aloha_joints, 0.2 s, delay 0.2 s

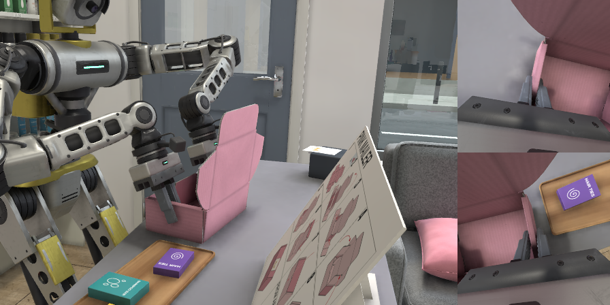R joints 48 43 -59 120 -138 94 63, 448 -166 47, 41 -1 -91, -3 -100 0, 14. L joints 100 19 -117 107 -112 64 94, 453 44 44, 37 -1 -93, -3 -100 0, 8. Torso joints 365. Base. Camera 879 -879 392, -39 89 -25, 91 41 3
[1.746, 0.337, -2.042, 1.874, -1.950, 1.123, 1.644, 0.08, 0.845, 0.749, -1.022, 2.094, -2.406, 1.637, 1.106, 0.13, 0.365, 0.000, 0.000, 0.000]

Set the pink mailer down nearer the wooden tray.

[1.743, 0.334, -2.046, 1.875, -1.961, 1.124, 1.657, 0.06, 0.820, 0.743, -1.052, 2.038, -2.544, 1.529, 1.099, 0.13, 0.365, 0.000, 0.000, 0.000]
